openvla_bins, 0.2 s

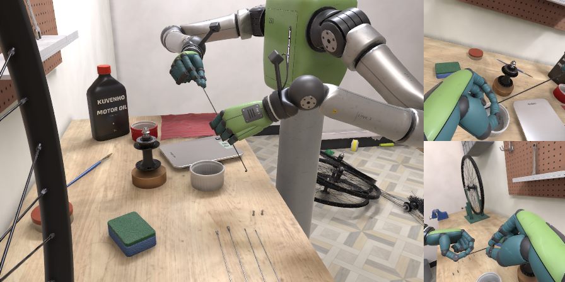R -30 -151 944, 42 78 -46, -63 -11 -77, 0, tips 15 38 125, 16 54 126, 7 43 71, -10 41 64, -22 40 57. L 25 -28 878, -37 34 86, 88 -17 45, 0, tips 18 -39 106, 19 -51 108, 7 -44 68, -10 -42 60, -22 -40 54. Camera 469, 0 -92 -38

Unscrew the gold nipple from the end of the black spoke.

128 127 128 90 56 170 1 128 128 128 128 128 128 128 128 128 128 128 128 128 128 128 128 128 128 128 128 128 0 128 128 128 128 128 128 128 128 128 128 128 128 128 128 128
